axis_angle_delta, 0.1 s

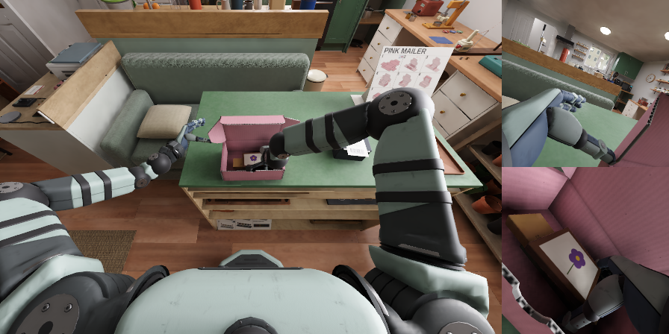R 514 -54 863, 2 0 -100, 100 9 2, 81, tips 13 -9 103, 17 84 105, 3 89 105, -11 90 102. L 578 171 983, 39 -90 -21, -92 -36 -17, 81, tips 13 10 103, 18 -89 104, 3 -90 105, -11 -90 102. Base. Head 0 57. Camera 120 2 1440, 54 0 -84, 0 -100 0

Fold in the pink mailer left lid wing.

right position: -0.5 -0.2 -1.4; rotation: -0.14 0.99 0.05 2.6; gripper: 6.8; thumb: 0.0 0.3 0.0; index: -0.1 -0.9 0.2; middle: 0.1 -1.1 0.2; ring: 0.0 0.0 0.0
left position: 0.1 0.0 -0.1; rotation: 0.17 0.56 -0.81 0.1; thumb: 0.0 0.2 -0.1; index: -0.1 -0.1 0.0; middle: 0.0 0.0 0.0
